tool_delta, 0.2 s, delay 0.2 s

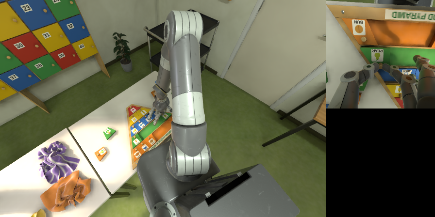R -11 884 509, -1 100 -1, -72 -1 -69, 6, tips 0 -16 175, 30 96 176, 0 14 178, -30 95 176. Base. Camera 946, 0 85 53, 100 0 0

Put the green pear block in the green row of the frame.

R500498503500500503494t500520491i500500500m500469483r500500500 B500500500
